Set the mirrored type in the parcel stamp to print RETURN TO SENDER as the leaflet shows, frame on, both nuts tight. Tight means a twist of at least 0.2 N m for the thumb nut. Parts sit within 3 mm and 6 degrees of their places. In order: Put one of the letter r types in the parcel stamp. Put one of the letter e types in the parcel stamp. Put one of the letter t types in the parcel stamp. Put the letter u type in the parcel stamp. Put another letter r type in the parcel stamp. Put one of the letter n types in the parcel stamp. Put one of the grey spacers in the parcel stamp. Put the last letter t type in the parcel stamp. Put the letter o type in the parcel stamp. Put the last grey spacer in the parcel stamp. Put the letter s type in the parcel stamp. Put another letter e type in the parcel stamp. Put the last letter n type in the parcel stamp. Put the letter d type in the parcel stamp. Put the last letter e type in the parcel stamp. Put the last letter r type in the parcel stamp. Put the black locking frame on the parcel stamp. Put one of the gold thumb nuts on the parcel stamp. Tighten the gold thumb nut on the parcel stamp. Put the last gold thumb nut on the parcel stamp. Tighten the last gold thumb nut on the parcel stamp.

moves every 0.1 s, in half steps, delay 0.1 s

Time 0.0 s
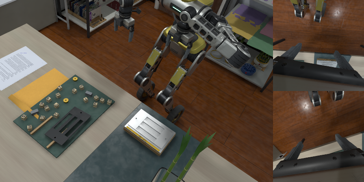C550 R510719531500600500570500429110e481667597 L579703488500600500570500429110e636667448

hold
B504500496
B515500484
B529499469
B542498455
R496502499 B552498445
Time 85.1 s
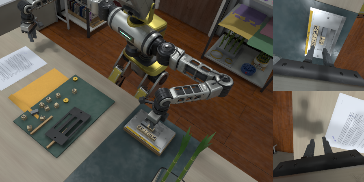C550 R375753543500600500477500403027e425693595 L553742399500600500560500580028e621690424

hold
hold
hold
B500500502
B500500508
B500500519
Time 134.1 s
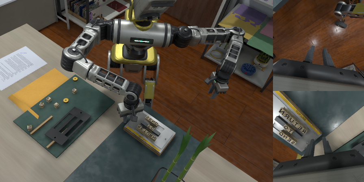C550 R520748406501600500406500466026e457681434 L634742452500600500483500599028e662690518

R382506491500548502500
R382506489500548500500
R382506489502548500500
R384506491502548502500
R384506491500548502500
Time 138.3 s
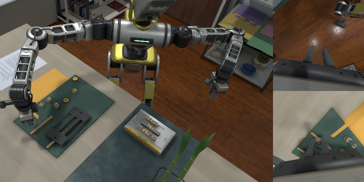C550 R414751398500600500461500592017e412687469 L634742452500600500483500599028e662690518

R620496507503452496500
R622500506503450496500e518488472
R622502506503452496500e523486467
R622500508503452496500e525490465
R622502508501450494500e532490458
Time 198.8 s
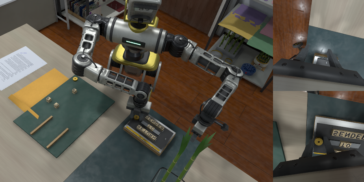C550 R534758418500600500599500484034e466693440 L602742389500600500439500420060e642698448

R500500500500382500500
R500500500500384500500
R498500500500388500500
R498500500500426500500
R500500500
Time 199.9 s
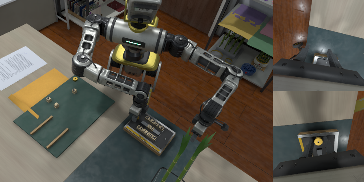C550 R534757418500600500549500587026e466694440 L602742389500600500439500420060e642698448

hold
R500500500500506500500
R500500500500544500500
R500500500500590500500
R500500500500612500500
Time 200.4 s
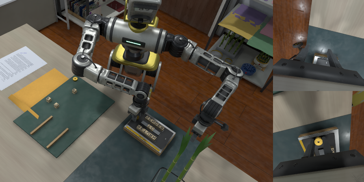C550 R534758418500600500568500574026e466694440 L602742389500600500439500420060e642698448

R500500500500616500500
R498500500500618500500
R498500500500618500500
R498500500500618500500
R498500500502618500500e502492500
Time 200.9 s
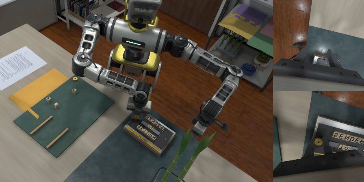C550 R534758418500600500596500473026e466694440 L602742389500600500439500420060e642698448

R498502500502618500500
R498502500500618500500
R498502500500618502500
R496500499500618502500
R496500499500618500500
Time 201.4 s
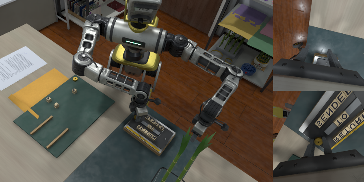C550 R535758418500600500519500402026e467692440 L602742389500600500439500420060e642698448

R498500502500618500500
R500500500500618500500
R500500500500616500500
R500500500500616500500
R500500498500618500500
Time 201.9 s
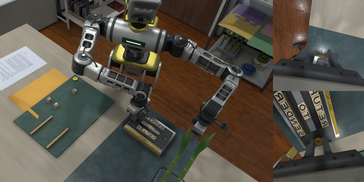C550 R534758418500600500421500439024e466692440 L602742389500600500439500420060e642698448

R500500498500618500500
R498500498500618500500
R498500498500618500500
R498500498500618500500e502488500
R498500498500618500500
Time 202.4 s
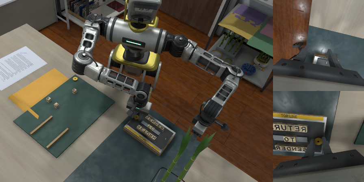C550 R535758418500600500410500544024e467691440 L602742389500600500439500420060e643698448

R496500497500618500500
R496500499500618500500
R496500499500612502500
R496500499502574502500
hold
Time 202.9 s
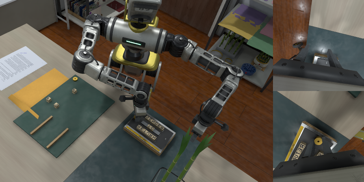C550 R535758418500600500493500600024e467688440 L602742389500600500439500420060e643698448

R496500499500506500500
hold
hold
R500500500500500500500
hold
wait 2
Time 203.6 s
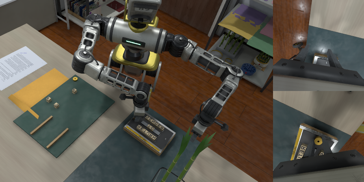C550 R535758418501600500500500600024e467688440 L602742389500600500439500420060e642698448

R500500500500500500515
R500500500500500500510
R500500500500498500500
R498500500500464502500
R496500501500420502500
R498500502500398500500
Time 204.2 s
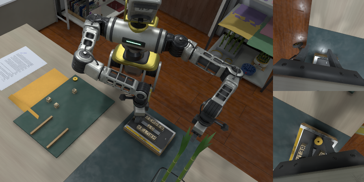C550 R534758417500600500489500599034e467688440 L602742389500600500439500420060e642698448

R500500500500392500500
R500500500500390500500
R500502500500390500500
R500502500500390500500
R500500500500392500500
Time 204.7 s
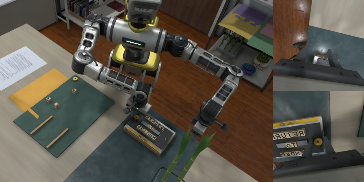C550 R534758418500600500410500544034e467690440 L602742389500600500439500420060e642698448

R500498500500392500500
R500500500500390500500
R500500500500390500500
R500500500500390500500
R500500500500390500500
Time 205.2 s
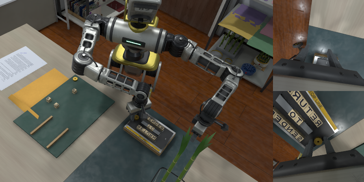C550 R534758418500600500416500446034e467691440 L602742389500600500439500420060e642698448

R500500500500392500500
R500500500500392500500
R500500500500390500500
R500500500500390500500
R500500500500390500500
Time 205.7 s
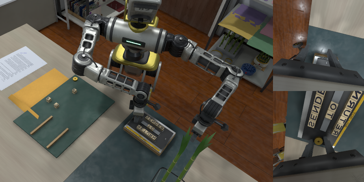C550 R534758418500600500504500400034e466692440 L602742389500600500439500420060e642698448

R500500500500390500500
R500500500500392500500
R500500500500392500500
R500500500500392500500
R500500500500424500500
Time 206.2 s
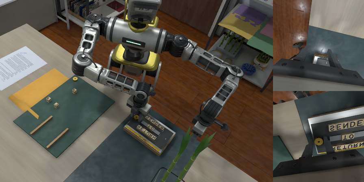C550 R534758418500600500588500452034e466693440 L602742389500600500439500420060e642698448

R500500500502468500500
hold
R500500500500500500500
hold
R500500500500500500482
hold
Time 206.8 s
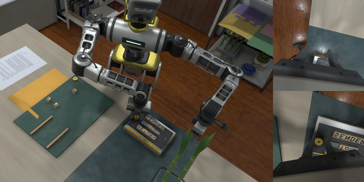C550 R534758418500600500599500484034e466693440 L602742389500600500439500420060e642698448

hold
hold
R498500500500502500500
R498500500500532500500
R498500500500574500500
R498500500500598500500
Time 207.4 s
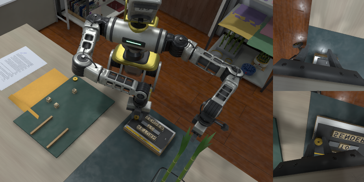C550 R534758418500600500597500475025e466693440 L602742389500600500439500420060e643698448

R498500500500604500500
R498500500500604500500
R498500500500604500500
R500500500500606500500
R500500500500606500500
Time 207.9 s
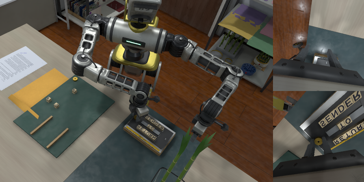C550 R534758417500600500537500407024e466693440 L602742389500600500439500420060e642698448

R500500500500604500500
R500500500500604500500e502488500
R500500500500604500500
R500500500502604500500
R500500500500604500500
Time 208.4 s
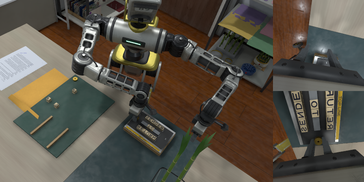C550 R534758418500600500442500418024e466691440 L602742389500600500439500420060e642698448

R500500500500604500500
R500500500500604500500
R500500500500604500500
R500500500500590500500
R498500500500570500500
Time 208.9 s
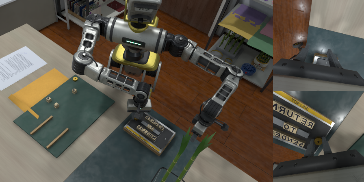C550 R534758418500600500400500502024e467690440 L602742389500600500439500420060e642698448

R498500500500560500500
R498500500500558500500
R498500500500558500500
R498500500500556500500
R498500500500556500500
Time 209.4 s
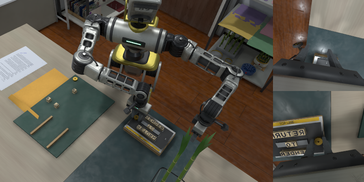C550 R534758418501600500417501556026e467690440 L602742389500600500439500420060e643698448

R498500500502554500500
R500500502502538500500
hold
hold
R500500502500524500500
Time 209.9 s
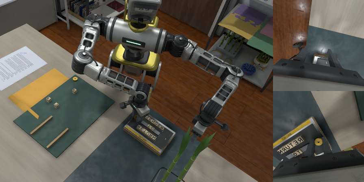C550 R534758417500600500443500582024e467690440 L602742389500600500439500420060e642698448

R500500502500546500500
R500500500500554502500
R500500500500550500500
R500500500500532500500
hold
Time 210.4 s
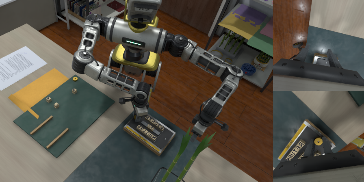C550 R534758418500600500474500597026e467689440 L602742389500600500439500420060e642698448

hold
R500500500500500500514 L500500500500500500475
R500500500500500500509
hold
hold
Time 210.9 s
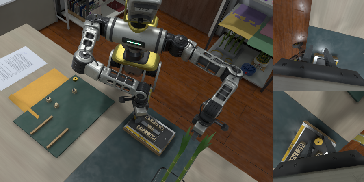C550 R534758417500600500479500598034e467689440 L602742389500600500439500420035e642698448

R500498500 L498500502
R500486500 L487500504
R496472501 L472502510
R477456507 L448504523
R454450513 L425506531
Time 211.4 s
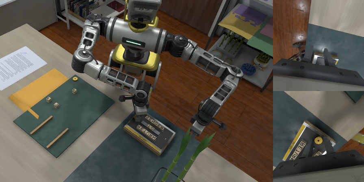C550 R534755418500600500479500598035e466687440 L599742390500600500439500420035e642698447

R422464521 L403508540
R395484529 L392510545
R382492531 L388510546
R380494533 L388510546
R380496533 L390508547e435514444
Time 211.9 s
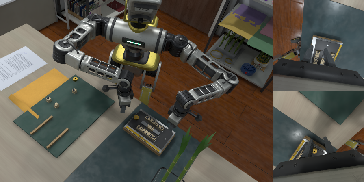C550 R511747424500600499479501598035e443681446 L573745401500600499439500420035e634701438

R380496533 L390508547e429510445
R380496533 L388508546e419512446
R382496533 L388510546e409514448
R382496533 L390510547
R380496533 L390508545
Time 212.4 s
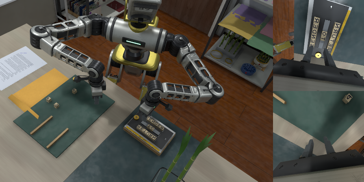C550 R479745433501600499479501598035e416682467 L543747413500600499439500420035e613705423

R380496533 L388508544
R382496531e454512606 L388510546
R382494531e464512608 L388510546
R382494531 L388508546
R382494533 L388508546
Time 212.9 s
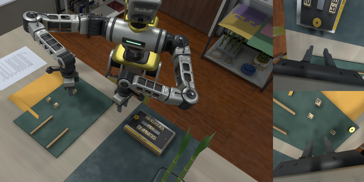C550 R447744441500600499479501598035e400685497 L512750426500600500439500420035e582708416

R384494532 L390510547
R393496529 L390510547
R407496525 L390508545
R435496519 L399508540
R460498510 L414506534
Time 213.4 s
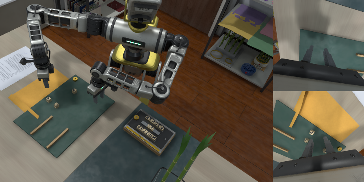C550 R417743450501600500479501598035e398691520 L482752439500600500440500420035e551708422

R481500503 L440504524
L464504513
L483502506
hold
hold
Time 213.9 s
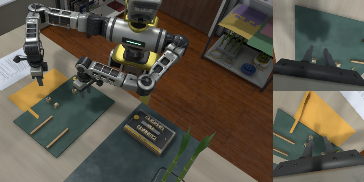C550 R411742451500600500479500598035e398692522 L467753445500600500439500420035e537706429

hold
hold
B500500499
B499500491
B497500477
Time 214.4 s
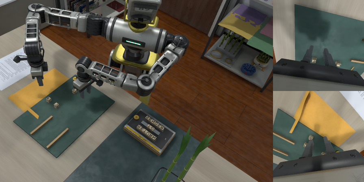C550 R411742452500600500479500598035e398692522 L467753445500600500439499421035e537706429

R499500504 B496500461
R499500504500502500500 L498500502 B494500448
B493500438
R500500502 B493501433
B493501432
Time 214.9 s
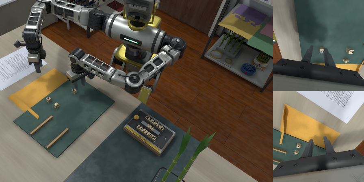C550 R403742477500600500498500600035e402692545 L456753460500600500426500433035e524706432

R500500500 B493501435
B493500443
B495500454
R500500498 B497500468
B499500485
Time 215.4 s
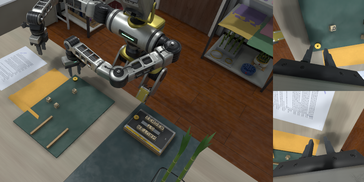C550 R399742508500600500519500598035e414692577 L448753480500600500413499450035e507706438

R501500496 L500500498
hold
hold
hold
L500508500
L500520500
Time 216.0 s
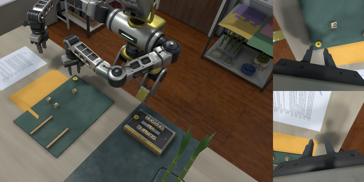C550 R399742509500600500521500598035e415692580 L447753481500600500413499451035e505706439

L500530500
L500536500
L500540500
L498540502
L500532502
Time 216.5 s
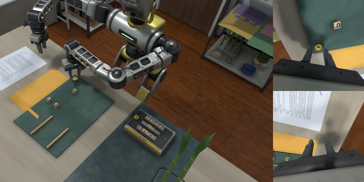C550 R399742509500600500521500598035e415692580 L447761481500600500413500452035e506710439

L500522500
L500512500
hold
hold
hold
L500500500500500498485
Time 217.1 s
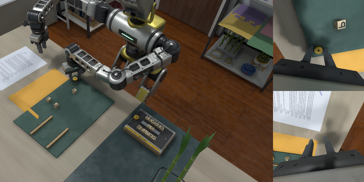C550 R399742509500600500521500598035e415692580 L447767481500600500413499451035e506713440

hold
L500500500500500500500
hold
Le499488496
Le495466493
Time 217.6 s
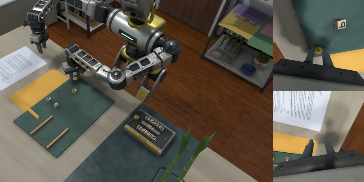C550 R399742509500600500521500598035e415692580 L447767481500600500413500452025e506713440

Le493444491
Le490438497
Le492440501
Le491440507
Re500500500 L500498500e493444509
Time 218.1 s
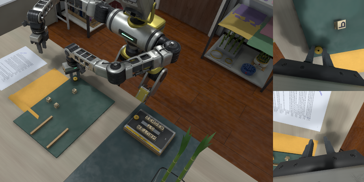C550 R399742509500600500521500598035e415692580 L447767481500600500413500452025e504699439

L500486500e497462506
L500472500e500472502
L502448498e505468495
L509432493500496500500
L537440471500488500500
